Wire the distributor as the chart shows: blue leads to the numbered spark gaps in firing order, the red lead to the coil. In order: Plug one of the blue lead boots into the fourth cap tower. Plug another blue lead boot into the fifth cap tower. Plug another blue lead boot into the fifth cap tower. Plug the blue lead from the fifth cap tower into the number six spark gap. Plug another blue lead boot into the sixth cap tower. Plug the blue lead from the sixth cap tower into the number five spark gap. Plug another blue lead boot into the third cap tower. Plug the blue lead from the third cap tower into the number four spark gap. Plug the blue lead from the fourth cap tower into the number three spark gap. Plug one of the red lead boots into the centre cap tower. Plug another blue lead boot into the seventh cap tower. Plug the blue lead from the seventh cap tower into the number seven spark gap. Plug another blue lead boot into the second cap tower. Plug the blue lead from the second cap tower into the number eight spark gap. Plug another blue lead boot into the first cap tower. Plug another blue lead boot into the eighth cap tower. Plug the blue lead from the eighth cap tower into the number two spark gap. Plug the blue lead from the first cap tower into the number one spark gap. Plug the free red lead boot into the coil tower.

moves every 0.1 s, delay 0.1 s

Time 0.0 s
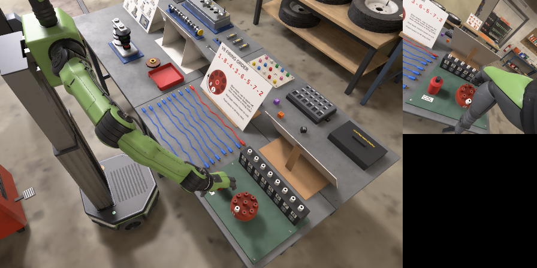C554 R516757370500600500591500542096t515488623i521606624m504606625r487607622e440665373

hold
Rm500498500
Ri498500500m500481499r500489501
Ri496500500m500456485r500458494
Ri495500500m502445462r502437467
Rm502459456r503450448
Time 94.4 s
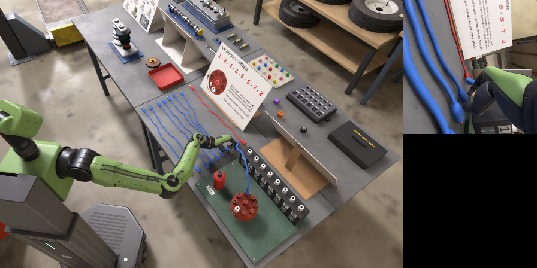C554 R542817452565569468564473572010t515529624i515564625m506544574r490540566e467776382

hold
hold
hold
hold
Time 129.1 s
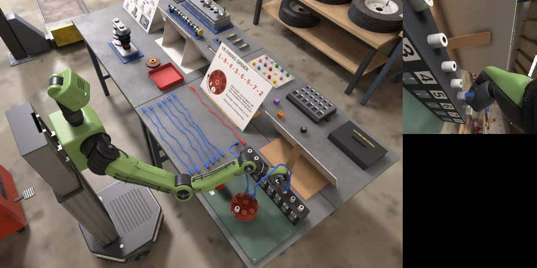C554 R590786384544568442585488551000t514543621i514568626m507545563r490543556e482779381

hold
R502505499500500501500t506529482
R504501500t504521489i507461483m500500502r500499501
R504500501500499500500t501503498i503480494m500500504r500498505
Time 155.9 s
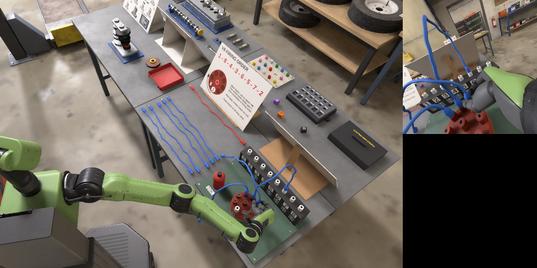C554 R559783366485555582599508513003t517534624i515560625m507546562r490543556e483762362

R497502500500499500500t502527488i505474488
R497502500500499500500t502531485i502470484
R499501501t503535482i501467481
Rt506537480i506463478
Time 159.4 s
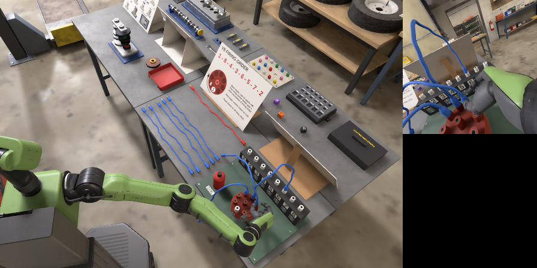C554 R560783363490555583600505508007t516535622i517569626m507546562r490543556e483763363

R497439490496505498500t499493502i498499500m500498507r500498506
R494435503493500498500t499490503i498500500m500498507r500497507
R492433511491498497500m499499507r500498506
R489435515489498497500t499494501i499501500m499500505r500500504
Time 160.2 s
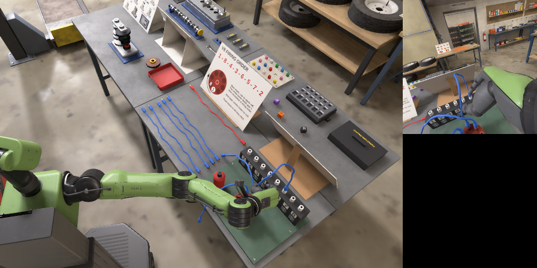C554 R555732364502575566600497499016t515525624i515569626m506543573r490540566e486741368

R498485501492504498500
R499495499
hold
hold
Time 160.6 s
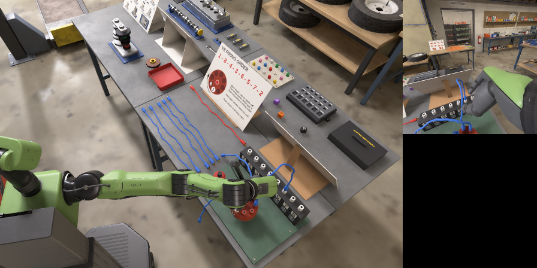C554 R554726365507581558600495495016t515525624i515569626m506543574r490540566e486740368

B500500499
B500500491
B500500475
R500500498 B500500457
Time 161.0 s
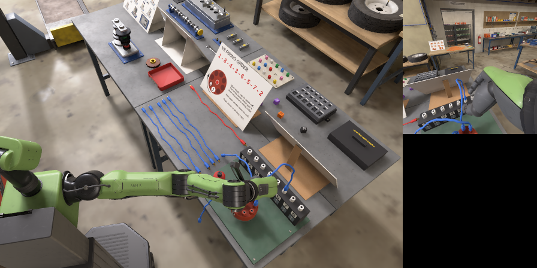C554 R554726364507581559600495495016t515525624i515569626m506543574r490540566e486740367

B500500443
R500500497 B500500434
R499500498 B500500431
B500500433
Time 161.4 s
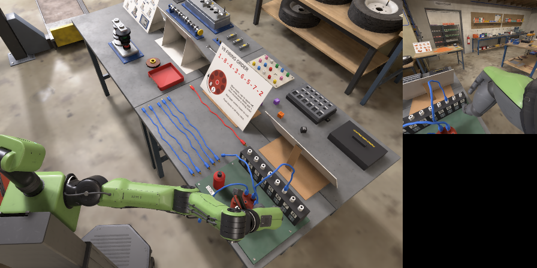C554 R555726334516581557598495480016t515525624i515569626m506543574r490540566e488740348

B500500441
B500500454
R500499502 B500500471
B500500488
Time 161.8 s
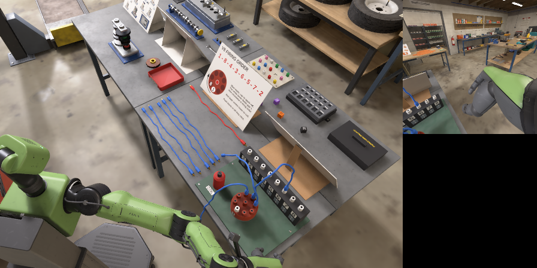C554 R551727301526581553593495463016t515525624i515569626m506543574r490540566e488741326

R501499503
hold
hold
hold
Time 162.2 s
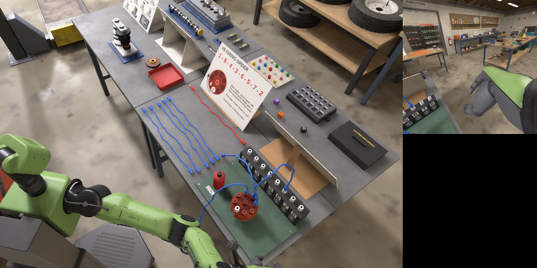C554 R550726297527581553592495461016t515525624i515569626m506543574r490540566e487740324

R500499502499500500500
R505493512495500503500
R511488526490499506500
R515486544488496507500
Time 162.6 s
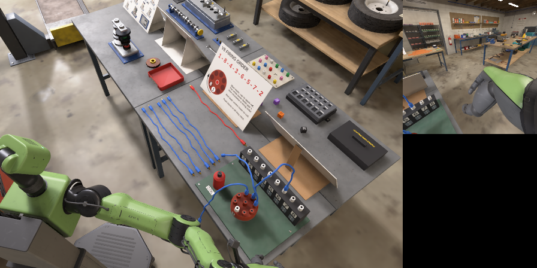C554 R551725299525582551592495462016t515525624i515569626m506543574r490540566e487740324

R517487558489493507500
R516490566491491506500
R514494568491491505500
R511497568491491504500
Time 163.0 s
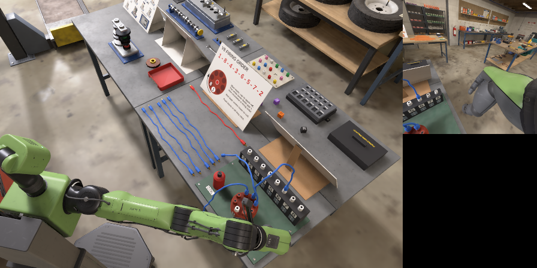C554 R557721320513591538595499470016t515525624i515569626m506543574r490540566e490734333

R509500569492491504500
R506502569492492503500
R503505569492492503500
R500508569492492503500
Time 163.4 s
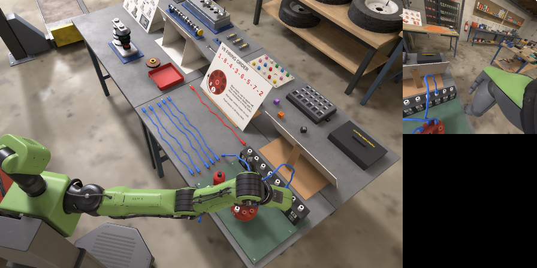C554 R561721352502597525599502483016t515525624i515569626m506543574r490540566e491732351

R497511568493492503500
R494515566493492503500
R492519565493493503500
R490524564493493503500
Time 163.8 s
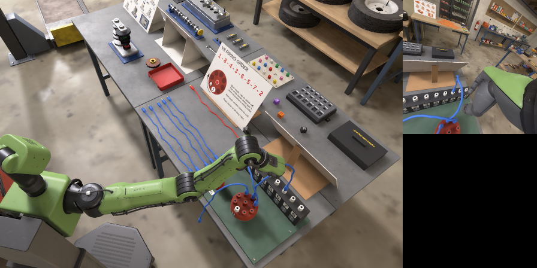C554 R559726376496599516600505493016t515525624i515569626m506543574r490540566e491733362

R489528561493494503500
R488534558493495504500
R487538554493496504500
R486541552494496503500
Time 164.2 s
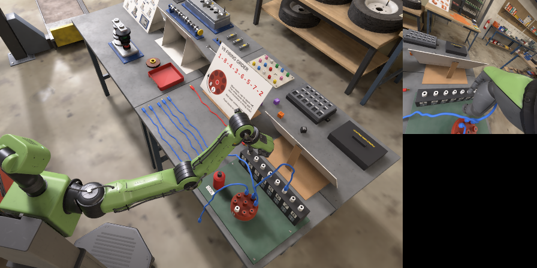C554 R554740404490599503599510502016t515525624i515569626m506543574r490540566e487741378

R485544550494496503500
R483546547494496503500
R481548544494496502500
R480550541495496502500
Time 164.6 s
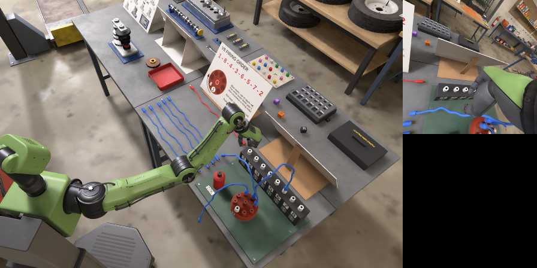C554 R548756422486599494599514506016t515525624i515569626m506543574r490540566e484748386

R479552538495496502500
R479554535496497502500
R478555531496497501500
R479554525496497501500
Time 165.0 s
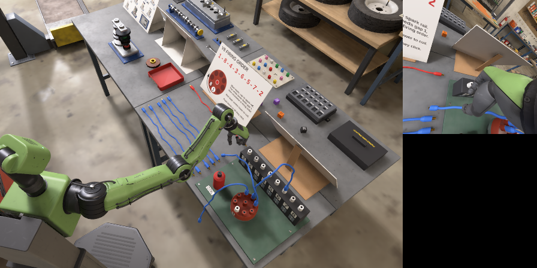C554 R539778438484598486598518510016t515525624i515569626m506543574r490540566e478760393

R482552518497497501500
R488545508497498500500
R494535501497499500500
R498519499
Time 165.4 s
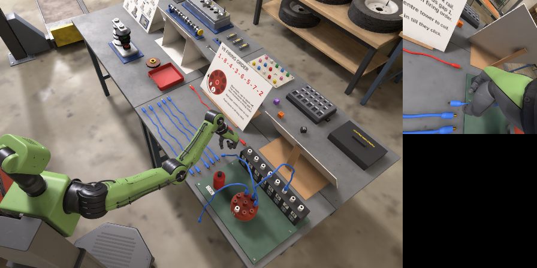C554 R532800445484597480597519512016t515525624i515569626m506543574r490540566e473771395

hold
hold
hold
hold
hold
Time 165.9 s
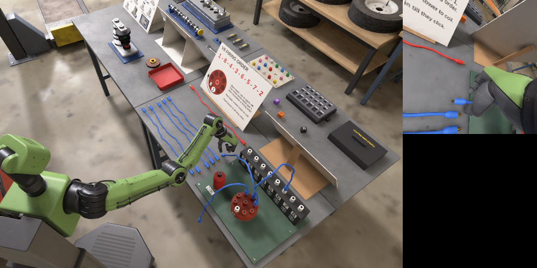C554 R531805445484596479597519512016t515525624i515569626m506543574r490540566e472773395

hold
R499505500499499500500
R499511500498499501500
R498517500498498502500
R497518500497498503500
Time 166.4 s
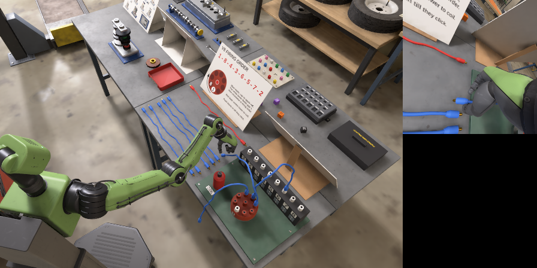C554 R531808445483596477597521513016t515525624i515569626m506543574r490540566e472774395

R497517500497497503500
R498512500
R498506500
R499502500500500500500
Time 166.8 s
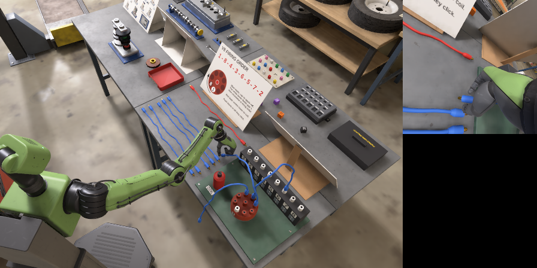C554 R530814444481594473596524515016t515525624i515569626m506543574r490540566e471775396

hold
Rt500501500i500499499
hold
Rt500504500i500494500
Rt500505500i500496500
Rt500505500i500495500
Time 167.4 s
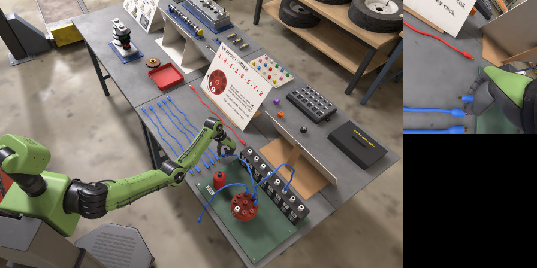C554 R530814445481594473596524515012t515527624i515566626m506543574r490540566e471775396

Rt500504500i500494500
Rt500504500
Rt500504500i501494500
Rt500508498i501492497
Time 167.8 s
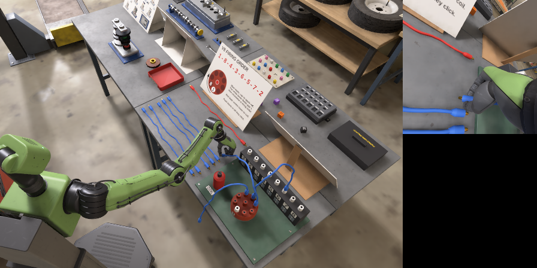C554 R530814445481594473596524515005t515531625i515561626m506543574r490540566e471775396

Rt502523491i504477490m500500498r500500498
Rt505537481i508465479m500500497r500500497
Rt506540478i509462477m500500497r500500497
Rt506540478i509461476m500500497r500500497
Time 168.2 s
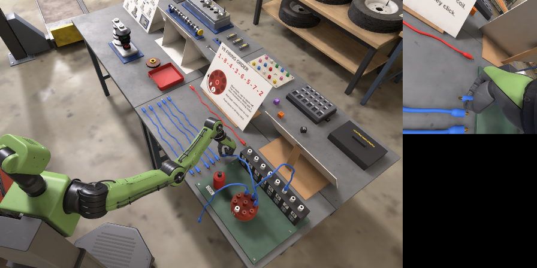C554 R530814445481594473596524515002t515534624i516559625m506543572r490540564e471775396

Rm500500497r500500497
Rm500500497r500500497
Rm500500497r500501497
hold
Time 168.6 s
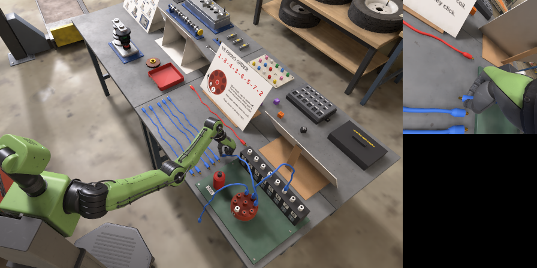C554 R530814445481594473596524515002t515535624i516559625m506544568r490541559e471775396

R500498500m500500497r500501497
R501485499
R503470497t506538479m500500497r500501498
R508456494501498498500
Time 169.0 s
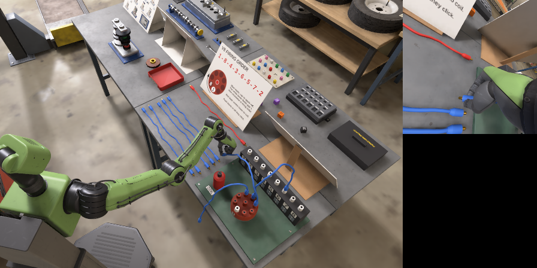C554 R530810444481594474596524516002t515535624i516559625m506544565r490542557e471774396

R513447491502497496500
R518444488503497494500m500501499r500501500
R522444485504496492500
R525448482503496491500
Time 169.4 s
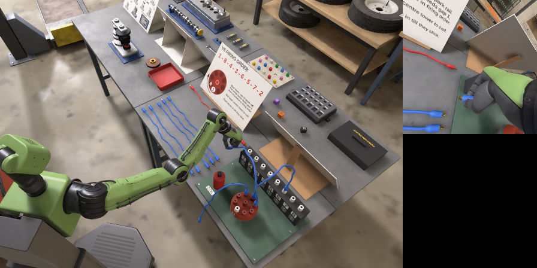C554 R538786440490597477597515521002t515535624i516559625m506545563r490543556e477765393

R528450479503495489500
R532457474501495488500
R535463470498494487500
R538472465495494486500
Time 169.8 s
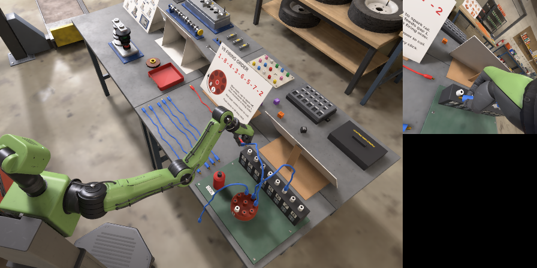C554 R550770431505598479596501527002t515535624i516559625m507545563r490543556e481760388

R539481463491493485500
R540491460487493486500
R541498459485493487500
R540506458482493488500
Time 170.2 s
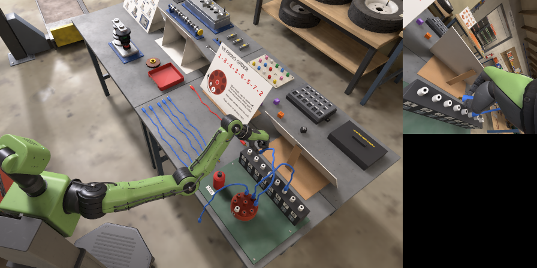C554 R567763415527591467592487538002t515535624i516559625m507545563r490543556e486758378

R538514459479493489500
R532523464479493492500
R526530471482494494500
R515532484489497496500
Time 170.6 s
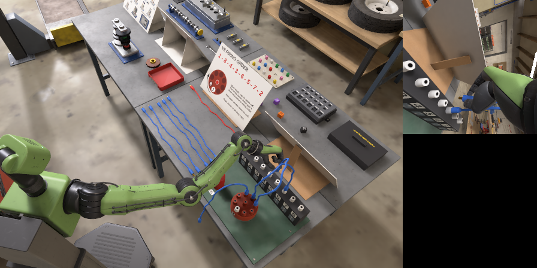C554 R582769398542574447585488551002t515535624i516559625m507545563r490543556e488759367

R505529494
R500517500500501500500
R499506501
R499500501
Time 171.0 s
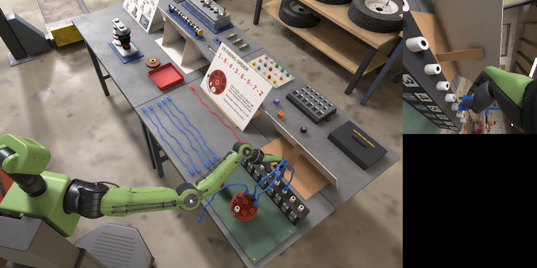C554 R585779395544569443584489552002t515535624i516559625m507545563r490543556e488762364

hold
hold
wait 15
R499501500
R498502501
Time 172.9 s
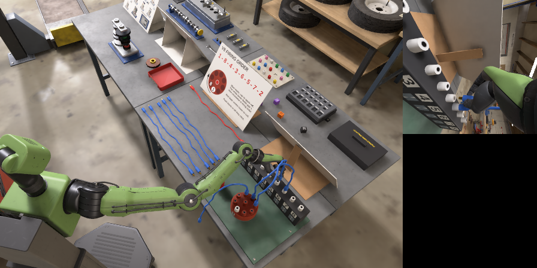C554 R585779395544569443585489552002t515535624i516559625m507545563r490543556e488762364

R498503501
R499504501
R499505500
R499505500
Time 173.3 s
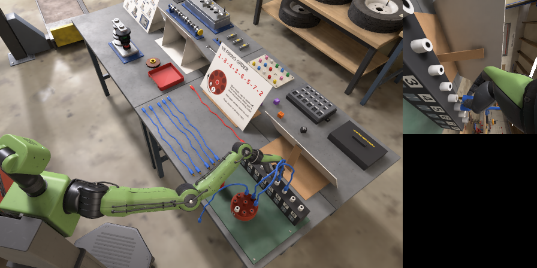C554 R585780395544569443585489552002t515535624i516559625m507545563r490543556e488763364

R500504500
R500503500
R500503500500500500500
hold
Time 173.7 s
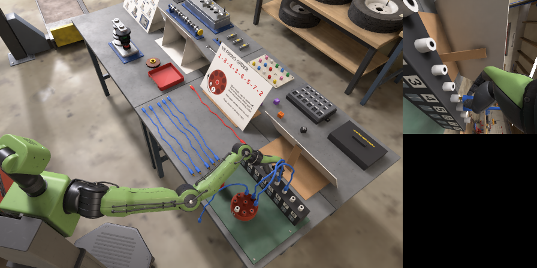C554 R584782395544569443585489552002t515535624i516559625m507545563r490543556e488764364

R500502500
hold
R501502500
hold
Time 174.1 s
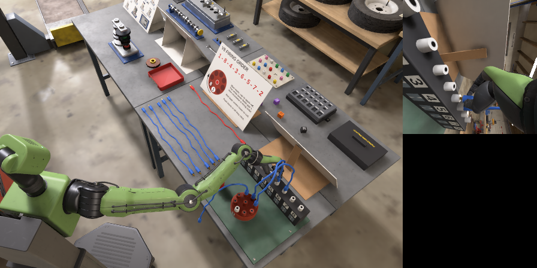C554 R584782395544569443585489552002t515535624i516559625m507545563r490543556e488764364

hold
hold
R500502499
R500503499
hold
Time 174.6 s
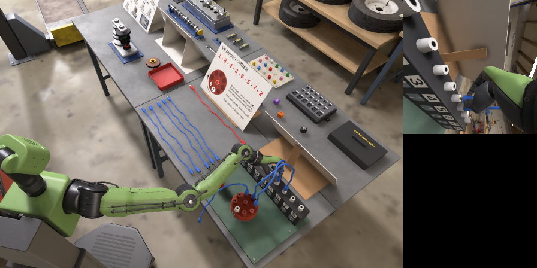C554 R584783395544569443585489552002t515535624i516559625m507545563r490543556e488764364

R501504499
R501505499
R501506499
hold
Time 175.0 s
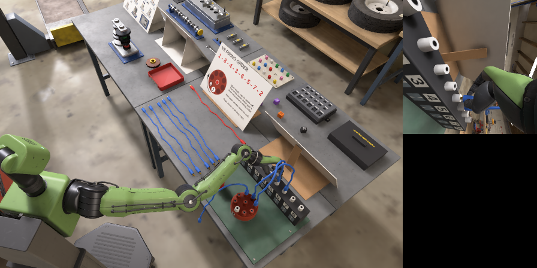C554 R584783395544569443585489552002t515535623i516560625m507545563r490543556e488764363

hold
hold
R500505499
R500507499500501500500
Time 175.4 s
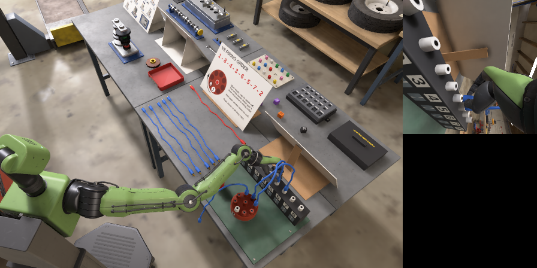C554 R584784395544569443585489552002t514536623i516560625m507545563r490543556e488765363

R500510499
R500512498500501501500t508536480i509459475
R499513498
R499513498500502502500t509534482i510457474
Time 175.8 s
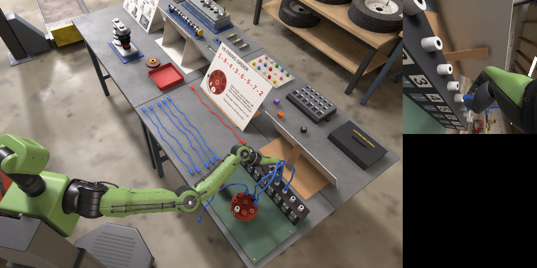C554 R584785395545569443585488551000t513538622i515563626m507545563r490543556e487765362

R499513498
R499514498500502502500t507533481i510455475
hold
hold
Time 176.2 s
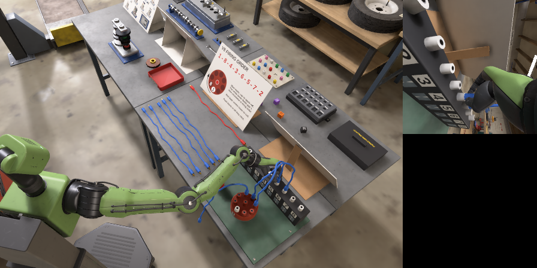C554 R583786395543569442586487550000t514542621i515566626m506545563r490543556e487766362

hold
R502505500499499501500t506530484i509456477
R504502502500499500500t504520490i507463483m500500502r500499502
R505501502500498500500t502502499i503483495m500499507r500499505
R504501502t501489502i500500499m500499506r500497507
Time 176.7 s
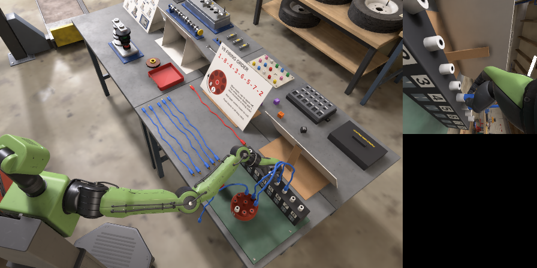C554 R584785395545569443585487551000t514539622i515563626m507544564r490543557e487766362

R503502502500499501500t501488502i500504499m500499508r500498507
R501500503t501489502i499505500r500499505
R496487508500498500500
R488473515t500499500m500501502
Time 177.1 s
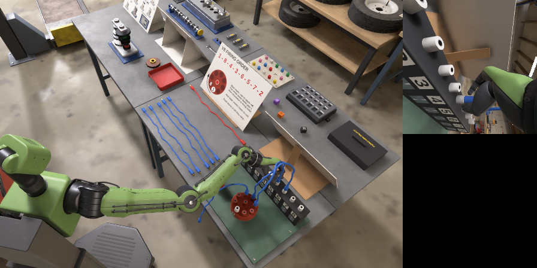C554 R584784397545569444584488553015t515525625i515567625m507543573r490540566e487765363

R481459519500497499500
R476450518501498499500t500502500i500499500
R471444511503501498500i500499500
R468444504505503496500t500499500i500501500
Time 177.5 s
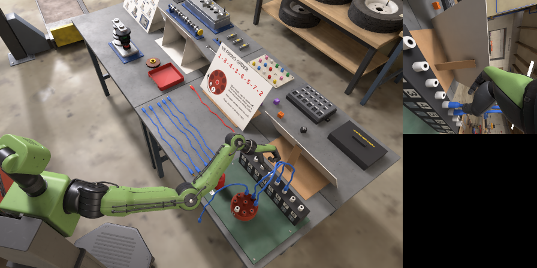C554 R577768403548569446582486555014t515526624i515567625m507544574r490540566e488763365

R465449506507502494500t500499500i500501500
R465458513508499494500t500498500i500502500
R470473519508497496500i500501500
R477486520507496497500
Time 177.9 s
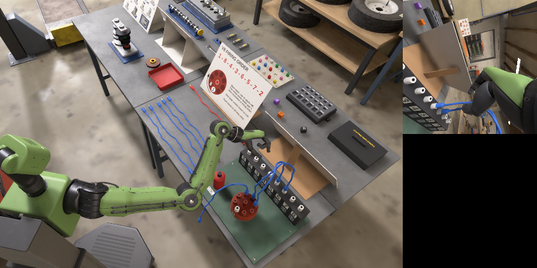C554 R561747409554571454581473552016t515525625i515569626m507544575r490540566e489760364

R487495513
hold
R500500500
R500500500500500500500
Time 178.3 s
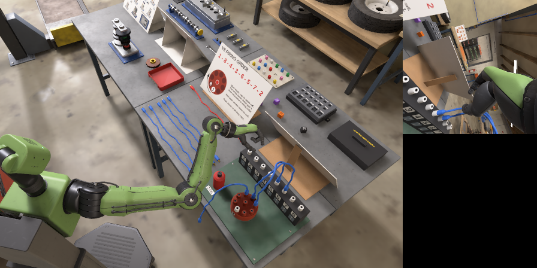C554 R558746412556572458579470553017t515525625i515569626m507544575r490540566e488760365

hold
B500500509
B500500525
R499500502 B500500543
